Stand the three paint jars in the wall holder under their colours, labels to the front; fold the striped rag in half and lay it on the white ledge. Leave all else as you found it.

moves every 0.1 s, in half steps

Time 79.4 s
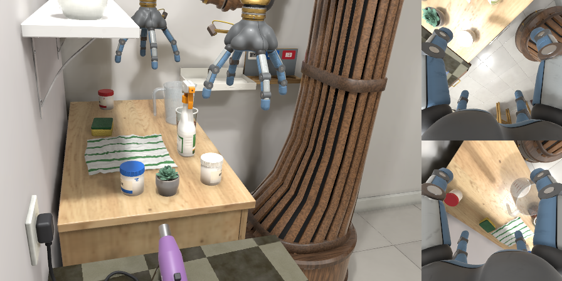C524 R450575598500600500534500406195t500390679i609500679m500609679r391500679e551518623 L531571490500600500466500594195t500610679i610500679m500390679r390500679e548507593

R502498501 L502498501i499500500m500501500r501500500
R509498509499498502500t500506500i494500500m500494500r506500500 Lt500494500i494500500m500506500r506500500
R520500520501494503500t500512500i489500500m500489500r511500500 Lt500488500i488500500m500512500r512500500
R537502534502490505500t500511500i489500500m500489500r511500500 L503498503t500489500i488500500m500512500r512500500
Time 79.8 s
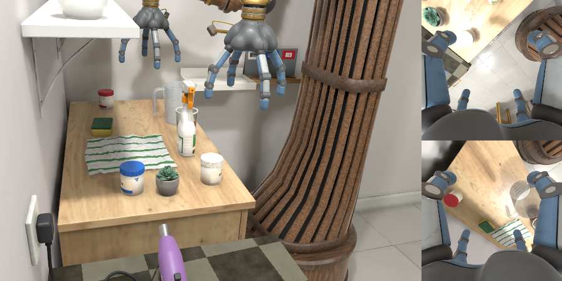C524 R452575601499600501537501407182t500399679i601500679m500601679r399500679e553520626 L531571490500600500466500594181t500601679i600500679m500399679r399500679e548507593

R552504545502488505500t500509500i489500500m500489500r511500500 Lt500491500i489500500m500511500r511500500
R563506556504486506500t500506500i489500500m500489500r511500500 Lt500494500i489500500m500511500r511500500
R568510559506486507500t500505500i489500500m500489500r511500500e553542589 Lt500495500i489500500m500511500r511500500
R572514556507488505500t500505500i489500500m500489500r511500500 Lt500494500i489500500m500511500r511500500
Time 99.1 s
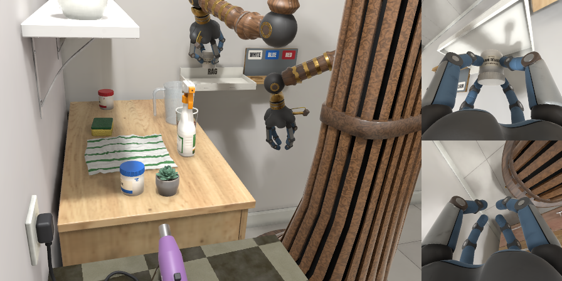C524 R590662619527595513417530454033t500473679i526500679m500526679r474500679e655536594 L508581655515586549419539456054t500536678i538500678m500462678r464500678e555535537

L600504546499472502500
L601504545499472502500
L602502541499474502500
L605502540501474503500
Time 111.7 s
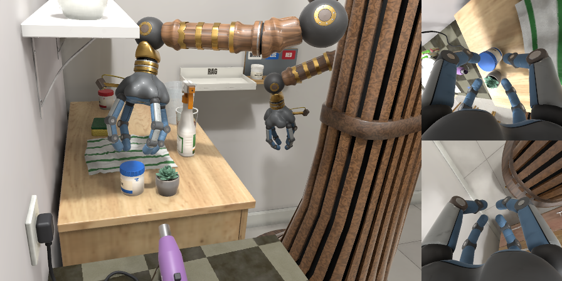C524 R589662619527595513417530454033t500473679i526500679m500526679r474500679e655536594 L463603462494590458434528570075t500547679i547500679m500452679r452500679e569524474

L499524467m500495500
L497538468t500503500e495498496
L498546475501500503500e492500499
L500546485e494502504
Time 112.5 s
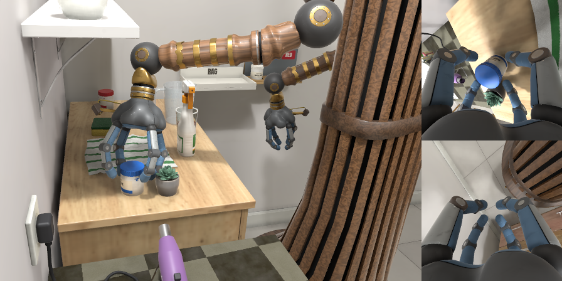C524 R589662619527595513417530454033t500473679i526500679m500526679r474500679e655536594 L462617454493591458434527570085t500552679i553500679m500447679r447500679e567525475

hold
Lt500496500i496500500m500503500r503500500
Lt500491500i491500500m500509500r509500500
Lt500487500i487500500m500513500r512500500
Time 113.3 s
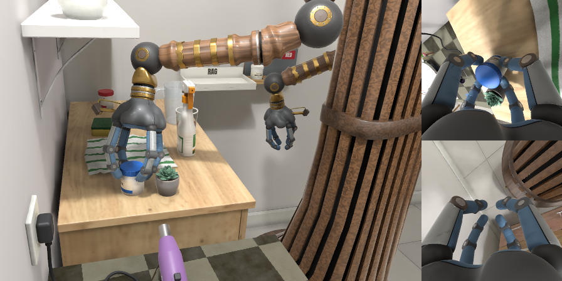C524 R590662619527595513417530454033t500473679i526500679m500526679r474500679e655536594 L462616454493591458434527570053t500535680i538500681m500462681r463500681e567525475

Lt500494497i489500495m500510495r509500496
Lt500487494i481500491m500519491r517500492
Lt500483492i475500488m500525488r523500489
L503496499m501524489
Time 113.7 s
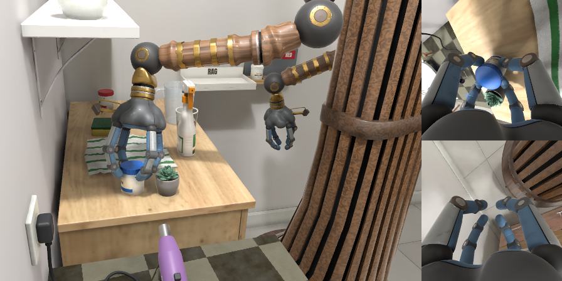C524 R589662619527595513417530454033t500473679i526500679m500526679r474500679e655536594 L462617455493591458434527570047t500533678i533501678m499466678r464500679e567525475

L503486499i478499490m501521490
L501474503500502500500i482498492m501519492r522501490
L498470514500506500500
L494468528498512499500
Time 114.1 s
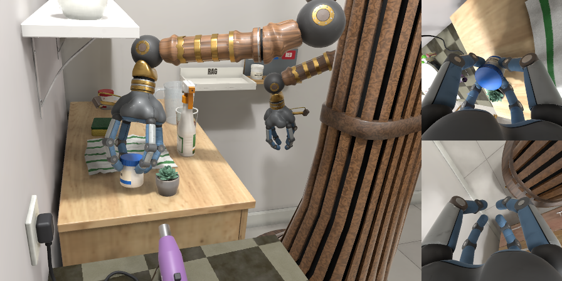C524 R589662619527595513417530454033t500473679i526500679m500526679r474500679e655536594 L462612457492591459436527572047t500533678i533501678m499466678r464500679e568524474

L491462551499522497500e497492481
L487458569501530498500e495490476
L484456585501536498500r522502489e492490479
L483456593501538498500e486490483
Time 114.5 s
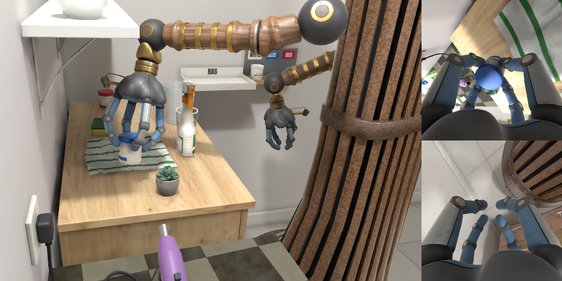C524 R590662619527595513417530454033t500473679i526500679m500526679r474500679e655536594 L458603473484591461456528585047t500533678i533501678m499466678r464500679e568522470

L484456596501540498500e480492485
L488458597501540498500e478494486
L489458598501540498500i482498492r522503489e475494487
L491460599503540499500e474496490
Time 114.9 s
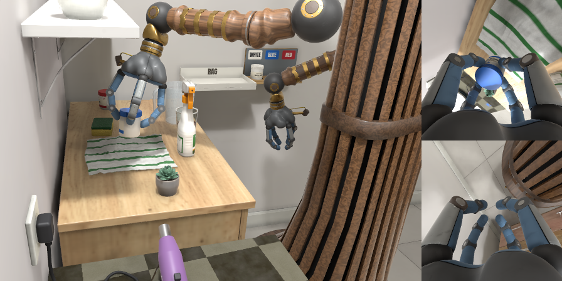C524 R589662619527595513417530454033t500473679i526500679m500526679r474500679e655536594 L454594494474591468484529594047t500533678i533501678m499466678r465500678e563521466

L494462598503540499500e473496492
L498462598503540499500e471498496
L505462598503540499500e471498496
L508464600504538500500e472498499
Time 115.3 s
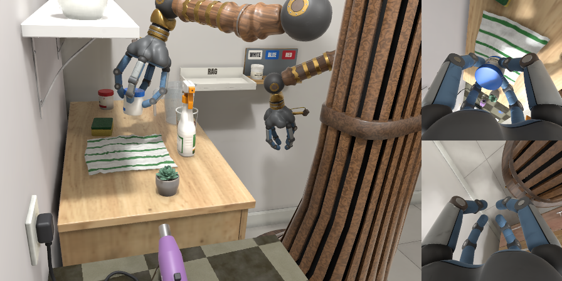C524 R589662619527595513417530454033t500473679i526500679m500526679r474500679e655536594 L453586516467592478513527595047t500533678i533501678m499466678r465500678e557520465

L515468600504536502500r522504489e473500501
L521470601504536502500e474500504
L526472599504536502500e476502505
L531474597505534504500e478502506
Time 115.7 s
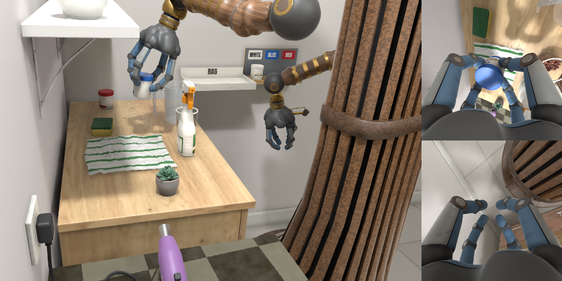C524 R589662619527595513417530454033t500473679i526500679m500526679r474500679e655536594 L457580539461592490538526589047t500533678i533501678m499466678r465500678e551520466

L538476598505534504500e477504507
L542478597503534503500e475504513
L546484595501532503500e475506517
L548486594501532503500i483497493r523505489e475508522
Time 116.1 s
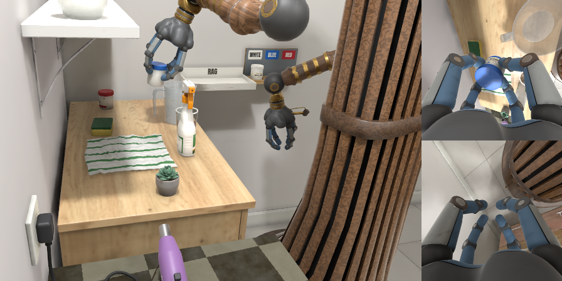C524 R589662619527595513417530454033t500473679i526500679m500526679r474500679e655536594 L464577558458591500556526579047t500533678i533501678m499466678r465500678e546521469

L550488594501534503500e475510526
L552490595499534502500e475512533
L553492593497536501500e474514539
L553496593498538499500e476518544
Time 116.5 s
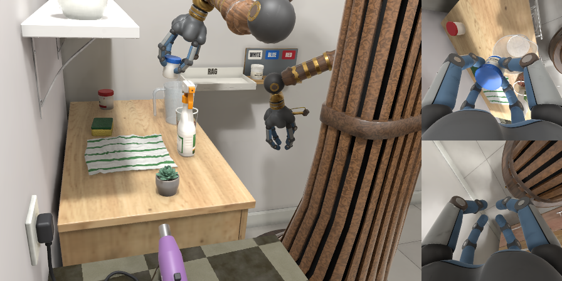C524 R589662619527595513417530454033t500473679i526500679m500526679r474500679e655536594 L475575582458590511576528559047t500533678i533500678m499466678r465501678e540524476

L553498593496538498500e480520550
L551500593496540498500e483520558
L550500594495542498500e488520562
L550502594495544496500e493522569
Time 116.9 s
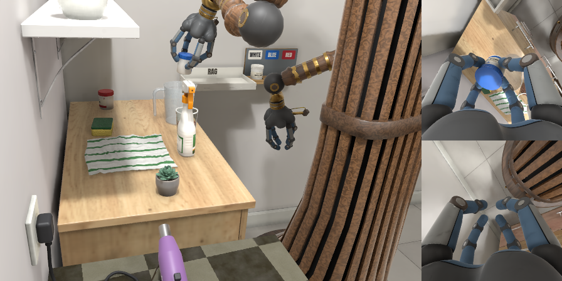C524 R589662619527595513417530454033t500473679i526500679m500526679r474500679e655536594 L486576603465592519591528531047t500533678i533500678m499466678r465501678e536528488

L552506595496544494500e501520572
L551508593496544494500
L551510593498546495500
L551512593498548495500
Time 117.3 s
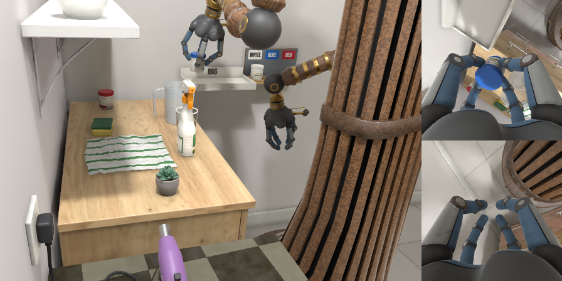C524 R589662619527595513417530454033t500473679i526500679m500526679r474500679e655536594 L496579624477594526597524498047t500533678i533500678m499466678r465501678e538533505

L552516591500548496500
L553518589500546496500
L553522587502546496500t499485493i483498493m501518493r523505488
L554526585505548498500
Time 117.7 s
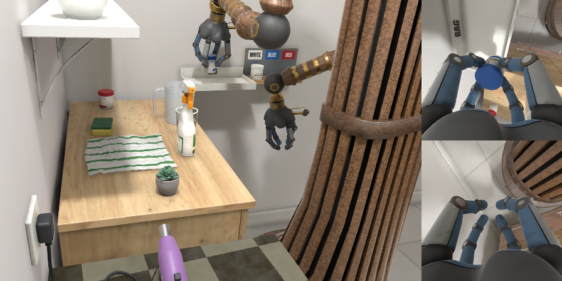C524 R590662619527595513417530454033t500473679i526500679m500526679r474500679e655536594 L508584645491594532591521463047t500533678i534500678m499466678r465501678e548536524

L553530583506548501500
L552534580508546501500
L550534570508542501500
L542534558508536501500e537494554
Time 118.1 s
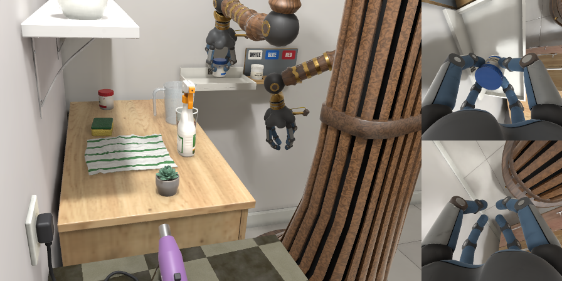C524 R590662619527595513417530454033t500473679i526500679m500526679r474500679e655536594 L519591662503593537573523436047t500533678i534500678m499466678r465501678e557535539

L531530540505526502500
L520528524504516502500
L507524510504506502500
L501522498
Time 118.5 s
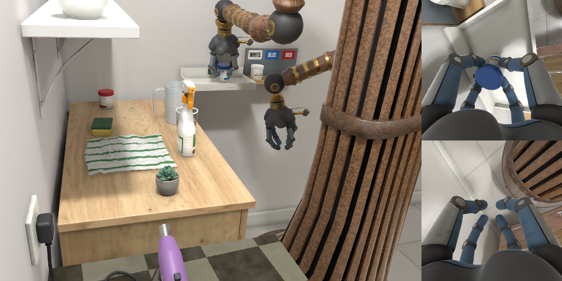C524 R590662619527595513417530454033t500473679i526500679m500526679r474500679e655536594 L523598667506592539566526430047t500533678i534500678m499466678r465501678e561534545

L500514496t499484492i483499493m502518492
L499504497500500500500
Lt499485493
hold
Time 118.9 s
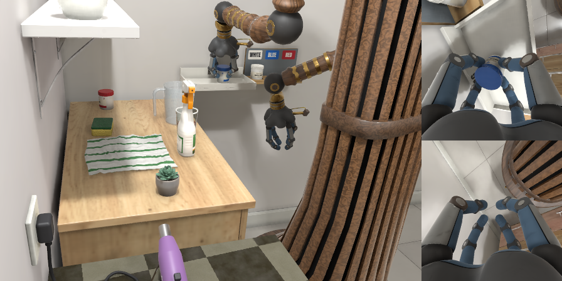C524 R590662619527595513417530454033t500473679i526500679m500526679r474500679e655536594 L523599667506592539566525430047t500533678i534500678m500466678r465501678e561534544

Lt499488495i487499495m501514495r517504492
Lt500496499i495500499m500505499r506501498
Lt500501500i501500500m500499500r499500500
Lt500501500r499500500
Lt500502499i501500499m500499499r499500499
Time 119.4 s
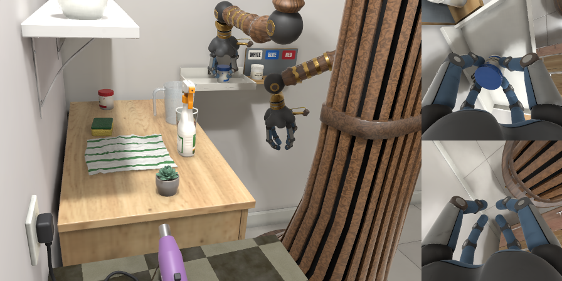C524 R590662619527595513417530454033t500473679i526500679m500526679r474500679e655536594 L523599667506592539566525430051t500535679i536501679m500464679r463500678e561534544

Lt500502500i502500500m500498500r498500500
Lt500507500i506500500m500494500r494500500
Lt500513500i513499500m500487500r487500501
Lt500512500
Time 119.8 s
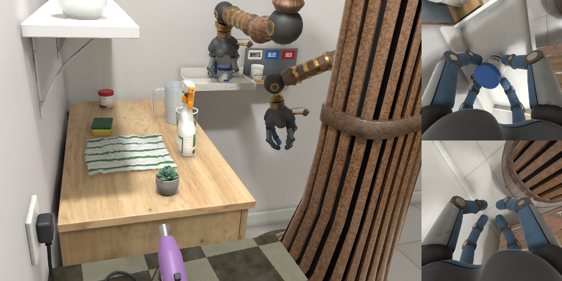C524 R590662619527595513417530454033t500473679i526500679m500526679r474500679e655536594 L522599667506592539566525430070t500545678i544500679m500455678r455500678e561534544

hold
hold
hold
hold
L503498499496498505500
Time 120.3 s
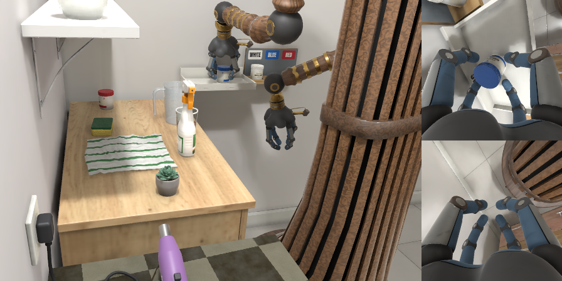C524 R590662619527595513417530454033t500473679i526500679m500526679r474500679e655536594 L523599667506592539566526430079t500549678i549500679m500450678r450500679e561534544

L504498500491494511500
L508498501487490520500
L508498501482486527500
L509498504476482533500
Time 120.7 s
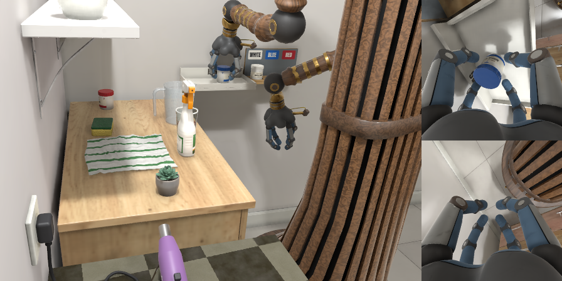C524 R590662619527595513417530454033t500473679i526500679m500526679r474500679e655536594 L523599667491595530568527432079t500549678i549500679m500450678r450500679e565533548

L509498504474480539500
L509498504475480541500
L509500504477480542500
L509498504481482538500
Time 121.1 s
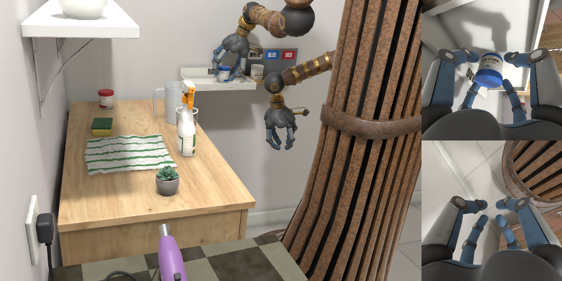C524 R590662619527595513417530454033t500473679i526500679m500526679r474500679e655536594 L523600667462592509568535436079t500549678i549500679m500450678r450500679e574529560

L508498501484486532500
L504500500489490524500
L503498499493494516500
L501498498496496509500
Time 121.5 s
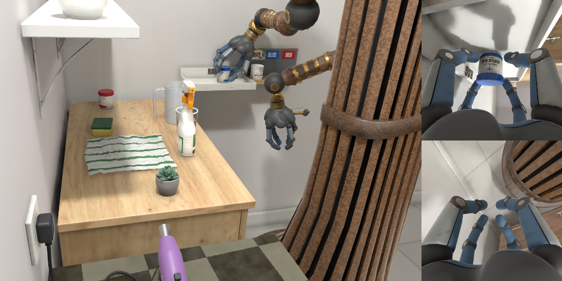C524 R590662619527595513417530454033t500473679i526500679m500526679r474500679e655536594 L524599668445584497566541438079t500549678i549500679m500450678r450500679e578525568

hold
hold
hold
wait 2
L500500496
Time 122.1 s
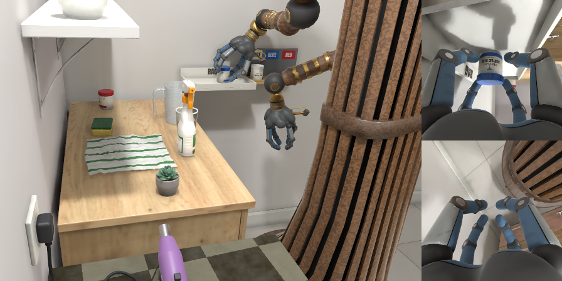C524 R590662619527595513417530454033t500473679i526500679m500526679r474500679e655536594 L524599668444583496566542438079t500549678i549500679m500450678r450500679e578525568

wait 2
L499498497
hold
Lt500498500i498500500m500502500r503500500
Lt500493500i492500500m500507500r508500500
Lt500489500i489500500m500511500r512500500
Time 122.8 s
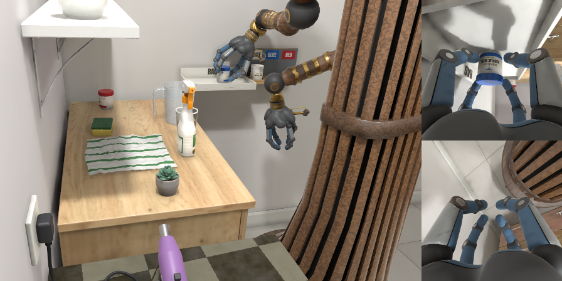C524 R590662619527595513417530454033t500473679i526500679m500526679r474500679e655536594 L523599668444583496566542438075t500547678i547500679m500452678r452500679e578525568

Lt500489500i489500500m500511500r512500500
Lt500489500i488500500r512500500
Li499500500m501501500
Lt500497498i492500497m501509497r507500497
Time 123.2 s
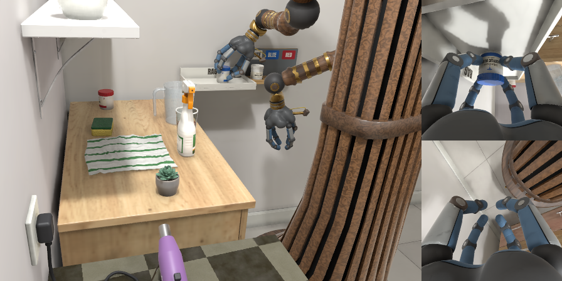C524 R590662619527595513417530454033t500473679i526500679m500526679r474500679e655536594 L524599668444583496566542438059t500536680i539500680m499458680r463500680e578525568

Lt500492495i484500492m501519492r515500492
L499496497t500488493i477500489m501525489r520500489
L499486497t500487494m501522491r518499491
L501476498500502500500m500520492e507498499
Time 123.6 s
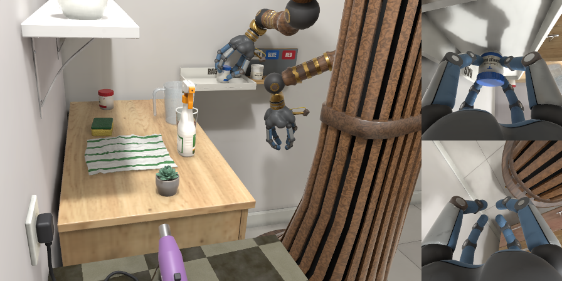C524 R590662619527595513417530454033t500473679i526500679m500526679r474500679e655536594 L523598667444583496566542438055t500536678i539501679m500461677r466501677e578525568

L503474497500506500500r515498493
L504478495502512501500
L505484493502516501500
L504484495500518500500
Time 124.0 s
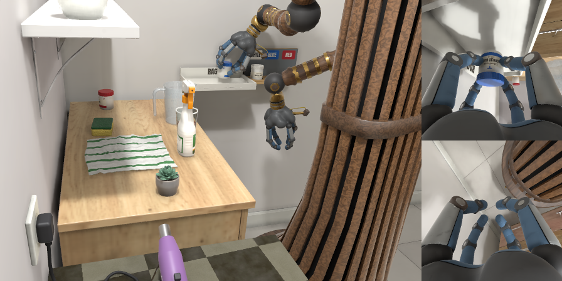C524 R590662619527595513417530454033t500473679i526500679m500526679r474500679e655536594 L524594667444583501561542433055t500536678i538500678m500461677r466501677e578527563

L506486496500522500500
L511486496502524501500
L511486494502524501500
L511484494500526500500
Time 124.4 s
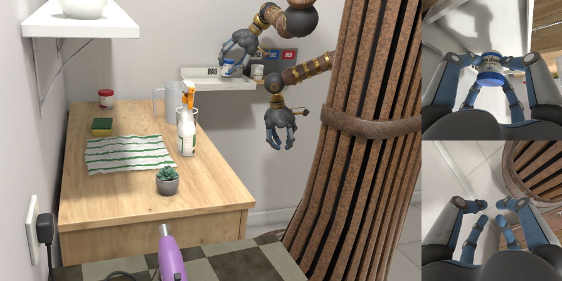C524 R590662619527595513417530454033t500473679i526500679m500526679r474500679e655536594 L526591667445583511549543424055t500536678i538500678m500461677r466501677e574530555

L515482496500528500500
L518482495502530501500
L524480495502532501500
L528478495502534501500
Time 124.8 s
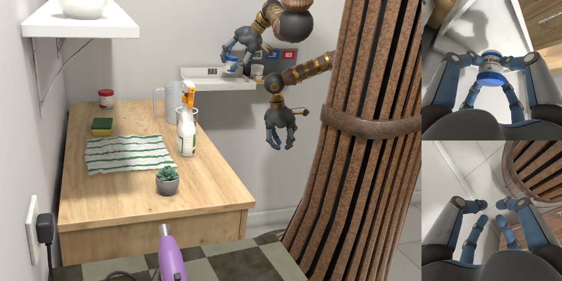C524 R590662619527595513417530454033t500473679i526500679m500526679r474500679e655536594 L530587667449582524530543415055t500536678i538500678m500461677r466501677e569533546

L539472495500536500500
L550470496500536500500
L564466500500538500500m500519493r514498494
L575466505500536500500
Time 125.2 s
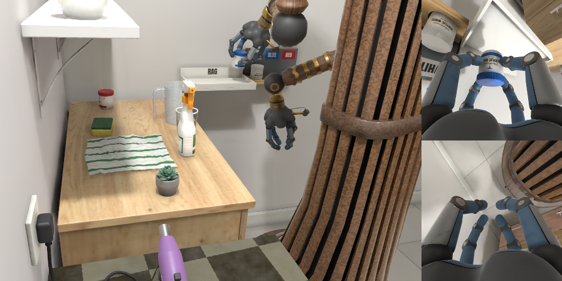C524 R590662619527595513417530454033t500473679i526500679m500526679r474500679e655536594 L541581668457582537505543410055t500536678i538500678m500461678r466501677e563535538

L587470510498536499500
L595478518498536499500
L598490526498536499500
L597502532496536498500
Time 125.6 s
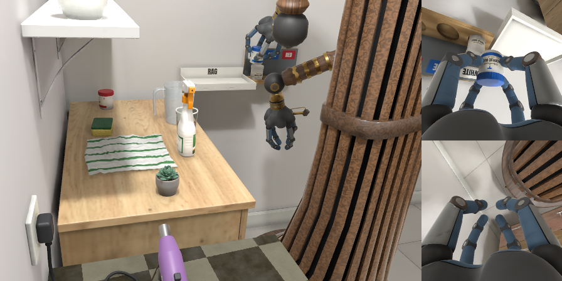C524 R590662619527595513417530454033t500473679i526500679m500526679r474500679e655536594 L562577672469583546480542412055t500536678i538500678m500461678r466501677e565535538

L589514535496536498500
L583520539496536498500e536492527
L569524537498532499500e536490527
L559522530499526497500
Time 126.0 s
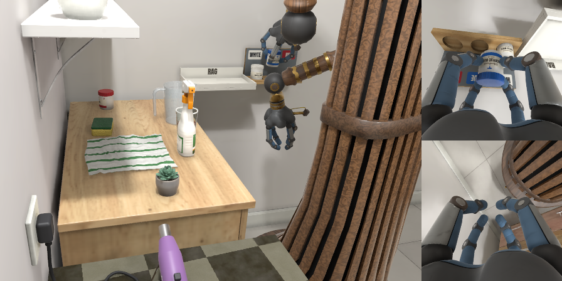C524 R590662619527595513417530454033t500473679i526500679m500526679r474500679e655536594 L580581681482584550458540418055t500536678i538500678m500461678r466501677e572533544

L539516521499518497500t501487494i478500490r514497495
L524512515498512499500
L512506507
hold
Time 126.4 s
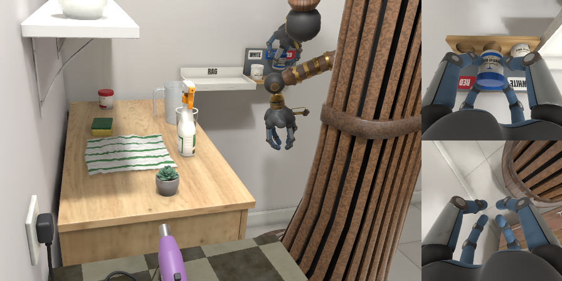C524 R590662619527595513417530454033t500473679i526500679m500526679r474500679e655536594 L587585686487585551451539422055t500536678i538500678m500461678r466501678e576532548

hold
hold
hold
L493506510501500498500
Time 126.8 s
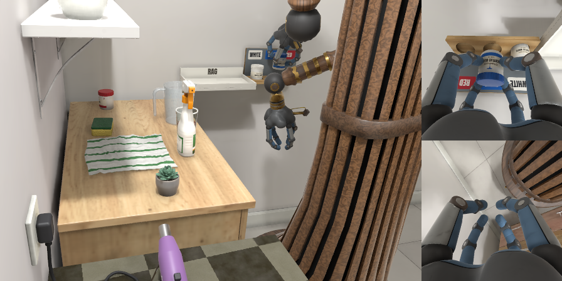C524 R590662619527595513417530454033t500473679i526500679m500526679r474500679e655536594 L587585686487585551451539422055t500536678i538500678m500461678r466501678e575532548

L489516524503500497500
L487528534503500497500
L486540536
L489542526503500499500
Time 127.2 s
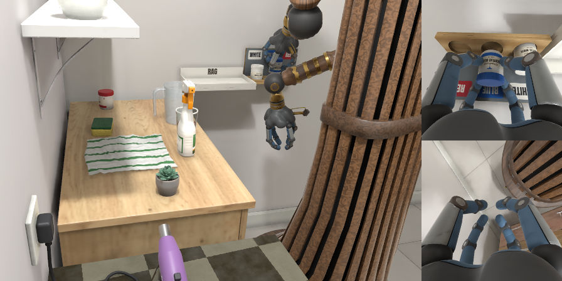C524 R590662619527595513417530454033t500473679i526500679m500526679r474500679e655536594 L584592694489585552451541423055t500536678i538500678m500461678r466501678e578530553

L495536511
L498528499
L500520496
L500516496
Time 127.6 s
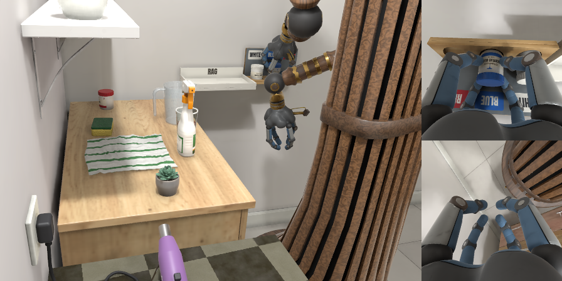C524 R590662619527595513417530454033t500473679i526500679m500526679r474500679e655536594 L584599694489584553451542423055t500536678i538500678m500461678r466501678e578530554

L499514497
hold
Lt501487493i477499489r514498494
Lt501487494
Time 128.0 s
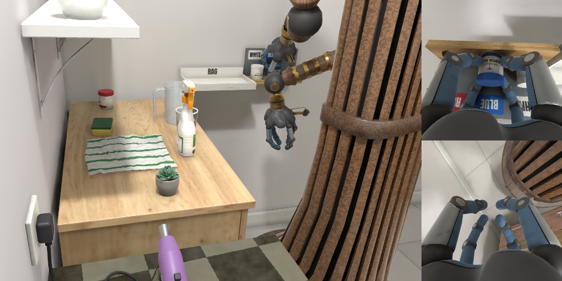C524 R590662619527595513417530454033t500473679i526500679m500526679r474500679e655536594 L583600695489584553451542423055t500536677i538500678m500461678r465500678e578530554

hold
Lt501490496i483500493m500515495r511499496
Lt500497499i494500498m500505499r504500499
Lt500501500i501500500m500499500r499500500
Lt500501500i501500500
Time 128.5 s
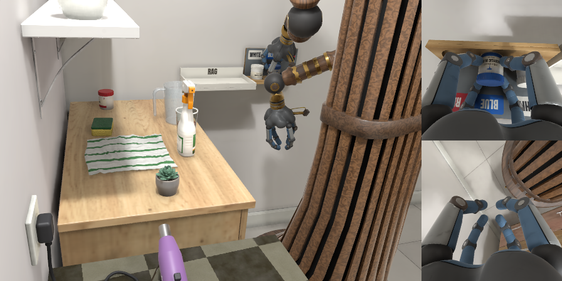C524 R590662619527595513417530454033t500473679i526500679m500526679r474500679e655536594 L583600695489584553451542423058t500537678i539500679m499459679r464501678e578530554

L499500497t500502500i501500500m500499500r499500500
Lt500502500i502500500m500499500r498500500
Lt500506500i506500500m500495500r493500500
Lt500508501i508500500m501492500r489499500
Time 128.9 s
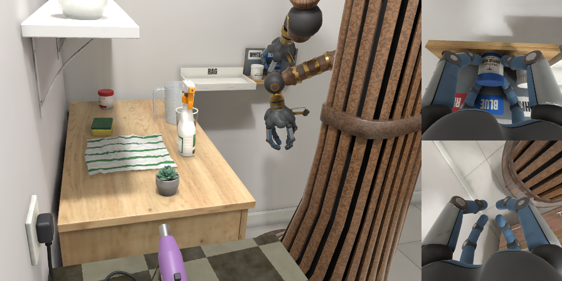C524 R590662619527595513417530454033t500473679i526500679m500526679r474500679e655536594 L583600695489584553451542423064t500540678i542500679m499457679r461501678e578530554

Li506500500m501494500r491499500
Lm500498500
L501496498t500503500
L502484496t500503501r498500501
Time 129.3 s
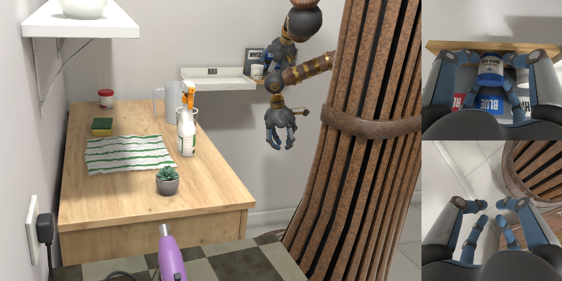C524 R590662619527595513417530454033t500473679i526500679m500526679r474500679e655536594 L583600694489584553451542423074t500546678i548500679m500452679r454500678e578530554

L501470492
L504458482
L506452472
L500456465501494498500t500499500
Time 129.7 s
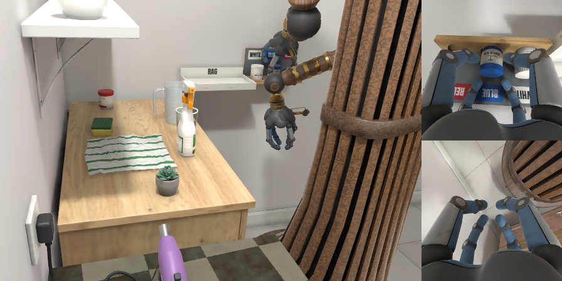C524 R590662619527595513417530454033t500473679i526500679m500526679r474500679e655536594 L584592691489584553451542423076t500548679i548500679m500452679r452500679e576531551

L491464461502486496500
L479472458504478495500
L467478457507470494500
L457482455508466492500
